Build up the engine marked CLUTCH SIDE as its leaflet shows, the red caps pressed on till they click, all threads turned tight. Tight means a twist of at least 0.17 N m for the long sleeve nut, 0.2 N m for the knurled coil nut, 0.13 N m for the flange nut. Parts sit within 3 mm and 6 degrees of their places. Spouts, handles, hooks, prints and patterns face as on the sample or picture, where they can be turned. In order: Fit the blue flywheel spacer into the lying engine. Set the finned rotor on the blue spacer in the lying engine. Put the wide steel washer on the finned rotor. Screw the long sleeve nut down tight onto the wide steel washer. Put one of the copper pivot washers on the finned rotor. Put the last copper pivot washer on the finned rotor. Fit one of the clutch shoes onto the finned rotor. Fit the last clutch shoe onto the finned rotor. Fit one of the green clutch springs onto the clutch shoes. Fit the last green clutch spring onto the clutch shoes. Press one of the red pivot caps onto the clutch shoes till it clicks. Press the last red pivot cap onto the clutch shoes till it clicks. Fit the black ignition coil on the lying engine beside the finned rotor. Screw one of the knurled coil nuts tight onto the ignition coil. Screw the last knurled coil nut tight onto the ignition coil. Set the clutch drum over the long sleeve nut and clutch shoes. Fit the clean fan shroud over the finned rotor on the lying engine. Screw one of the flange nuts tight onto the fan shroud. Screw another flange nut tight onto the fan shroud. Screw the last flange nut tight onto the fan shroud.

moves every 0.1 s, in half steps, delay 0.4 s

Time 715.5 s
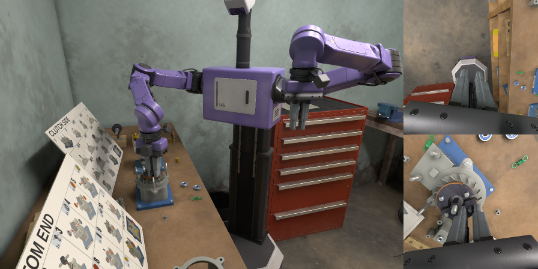C521 R459611439500600500596500471013e436536518 L567561417500600500400500504013e641523454

R499452503500506500500e498480508
R496432516500530500500e493462520
R493432535500556500500e489450532
R489452548500582500500e486446543
R487474557500596500540e485450546
R487494561502604499500e486454548
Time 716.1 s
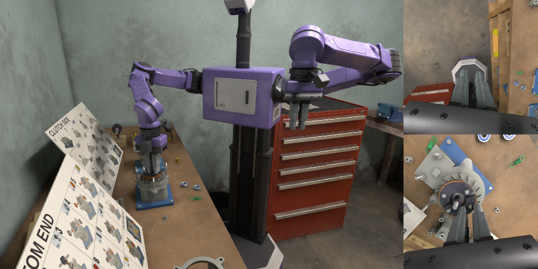C521 R458604440500600500594500466013e435533519 L567561417500600500400500504013e641523454

R486498562502606499500e487456549
R487500561502606499500e491458547
R487500561500606500500e494460548
R487504561500606500500e497460546
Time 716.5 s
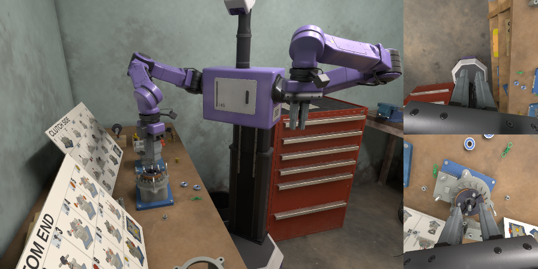C521 R457598448500600499569500428046e433526525 L567561417500600500400500504013e641523454

R487508561500606500500e499464545
R486512559502606499500e510456541
R488516558502604499500e532436530
R487520557502604499500e563414516
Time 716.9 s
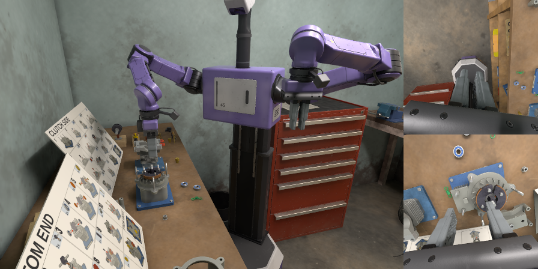C521 R454598458500600500512500401053e431518534 L567561417500600500400500504013e641523454

R490526553500604500500e586408500
R488546547501596502500e594426474
R489572537501582502500e588454448
R491600524500554500500e571490420
